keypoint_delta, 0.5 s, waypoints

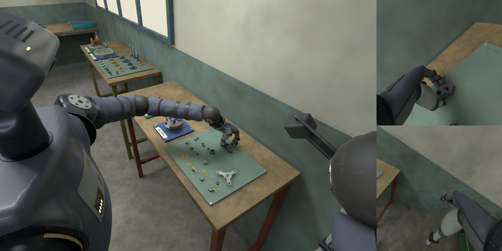R 240 316 142, 0 100 0, 95 0 30, 96, tips 15 -12 123, 21 106 124, 4 106 125, -13 107 122, -28 104 102. L 190 652 727, 0 100 0, -89 0 -45, 33, tips 15 -23 125, 24 -70 125, 7 -71 126, -10 -40 66, -21 -40 59. Base. Camera 672, 0 60 80, 100 0 0

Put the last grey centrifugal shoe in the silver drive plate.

R500500500 L500500500525499513474500487t500491500i500509500m500511500l499500500 B500500500
